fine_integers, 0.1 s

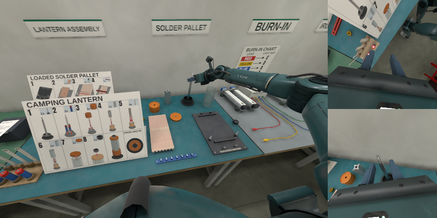R 736 -314 970, 80 33 -49, 37 -93 -2, 40. L 330 458 995, 6 -17 -98, -94 -34 0, 45. Base. Camera 113 -15 1278, 75 -14 -64, -18 -98 0
73571,-31375,97038,-25078,-4719,-14530,3990,32959,45786,99493,24802,-17336,2204,4468,0,0,0

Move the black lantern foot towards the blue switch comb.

74678,-30861,96237,-25089,-4707,-14554,3990,32950,45790,99488,24797,-17334,2206,4468,-23,10,0
